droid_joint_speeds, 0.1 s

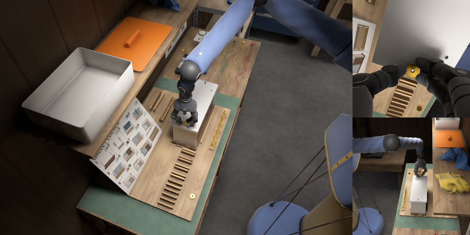R joints 108 29 -125 98 -62 11 -30, 799 -169 233, 0 0 -100, -99 -14 0, 14, tips 0 -19 176, 15 16 177, -15 19 178. Torso joints 901. Base. Camera 660 635 1332, 14 -59 -79, -98 -21 -1

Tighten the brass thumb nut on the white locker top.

[-0.15, 0.08, 0.24, -0.04, -0.20, -0.10, 1.80, 1.00, 0.000, 0.000, 0.000, 0.000, 0.000, 0.000, 0.000, 0.000, 0.000, 0.003, 0.000, 0.000, 0.00]
